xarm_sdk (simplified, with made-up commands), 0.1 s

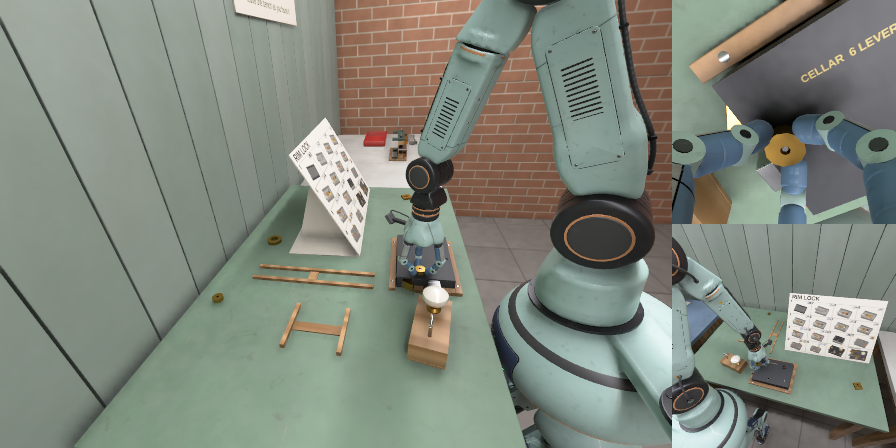R 231 -126 48, 0 0 -100, -86 -50 0, 19, tips 0 -17 146, 17 5 146, -11 15 145. Base. Camera 290 495 524, 20 -85 -49, -98 -20 -6
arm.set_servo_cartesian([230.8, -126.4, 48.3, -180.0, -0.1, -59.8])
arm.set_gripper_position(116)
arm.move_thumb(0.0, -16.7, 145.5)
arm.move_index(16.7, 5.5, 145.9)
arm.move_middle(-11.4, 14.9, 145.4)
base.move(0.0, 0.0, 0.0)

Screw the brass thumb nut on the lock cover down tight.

arm.set_servo_cartesian([231.9, -127.5, 49.3, -180.0, -0.1, -70.3])
arm.set_gripper_position(18)
arm.move_thumb(1.0, 7.3, 131.6)
arm.move_index(-17.4, -2.5, 122.9)
arm.move_middle(8.6, -14.2, 124.3)
base.move(-0.1, 0.2, 0.0)
